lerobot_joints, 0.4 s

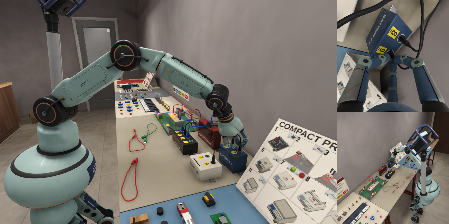R joints 23 45 69 29 36 -51, 688 -228 123, 50 6 -87, 86 13 50, 9, tips 0 -16 147, 7 7 144, -10 7 147. Torso joints 287. Base. Camera 229 -777 499, 26 91 -33, 96 -28 -1
{"j1.pos": 22.9, "j2.pos": 45.3, "j3.pos": 69.0, "j4.pos": 29.2, "j5.pos": 35.7, "j6.pos": -50.7, "grip.pos": 6, "thumb_x.pos": 0.0, "thumb_y.pos": -15.7, "thumb_z.pos": 146.6, "index_x.pos": 7.4, "index_y.pos": 6.5, "index_z.pos": 144.0, "middle_x.pos": -10.1, "middle_y.pos": 6.6, "middle_z.pos": 146.7, "t1.pos": 287.2, "forward.pos": 0.0, "left.pos": 0.0, "turn_left.pos": 0.0}

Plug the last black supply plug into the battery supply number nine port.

{"j1.pos": 22.8, "j2.pos": 45.9, "j3.pos": 68.9, "j4.pos": 28.8, "j5.pos": 35.8, "j6.pos": -50.3, "grip.pos": 0, "thumb_x.pos": 0.0, "thumb_y.pos": -15.7, "thumb_z.pos": 146.6, "index_x.pos": 3.4, "index_y.pos": 2.9, "index_z.pos": 142.1, "middle_x.pos": -4.7, "middle_y.pos": 2.6, "middle_z.pos": 143.7, "t1.pos": 286.9, "forward.pos": 0.0, "left.pos": 0.1, "turn_left.pos": 0.0}
